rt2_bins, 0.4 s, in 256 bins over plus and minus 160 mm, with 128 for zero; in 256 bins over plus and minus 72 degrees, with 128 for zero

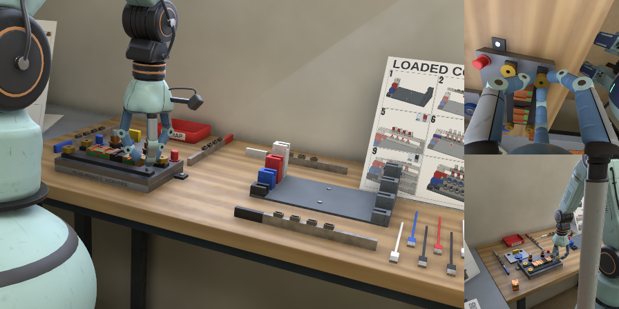R 324 -24 66, 1 0 -100, -94 33 -1, 21, tips 0 -19 146, 16 8 147, -16 9 146. Base. Camera -483 -500 381, 89 34 -31, 37 -92 7

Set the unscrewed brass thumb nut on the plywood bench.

0 128 128 132 128 128 128 245 128 128 128 128 128 128 128 128 128 128 128 128
